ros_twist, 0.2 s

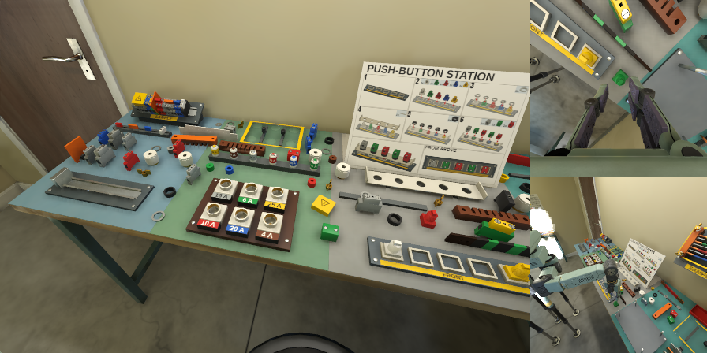R 631 -428 102, 0 1 -100, 76 -65 -1, 33. Base. Camera 232 31 483, 67 27 -69, 38 -93 0

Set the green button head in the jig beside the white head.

twist: {linear: {x: 0.001, y: -0.016, z: -0.054}, angular: {x: 0.02, y: -0.01, z: -0.15}}
gripper: {position: 0.033}
cmd_vel: {linear: {x: 0.000, y: 0.000}, angular: {z: 0.00}}
